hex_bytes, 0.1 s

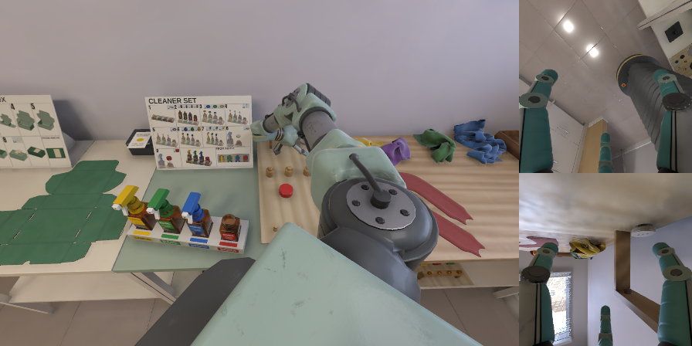R 210 558 715, 84 42 33, -12 -45 88, 142, tips 0 -82 147, 71 41 147, -71 41 147. L -484 308 -246, 0 100 0, 14 0 99, 142, tips 0 82 147, 71 -41 147, -71 -41 147. Base. Head -52 47. Camera 657, 0 74 68, 100 0 0

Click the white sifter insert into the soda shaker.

7FA80B833800800800000800800800800800800800800800800800800800800800000800800800800800800800800800800800800800800
